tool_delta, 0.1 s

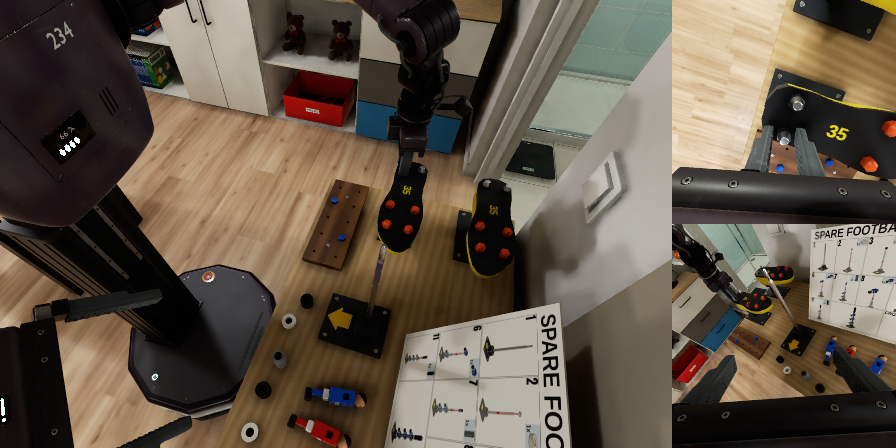R -164 335 85, 68 56 48, 35 32 -88, 110. L 147 520 538, 0 100 0, -7 0 -100, 24. Base. Camera 669, 0 81 59, 100 0 0

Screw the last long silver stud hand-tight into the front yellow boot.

R500500500 L500500499500500443500 B500500500
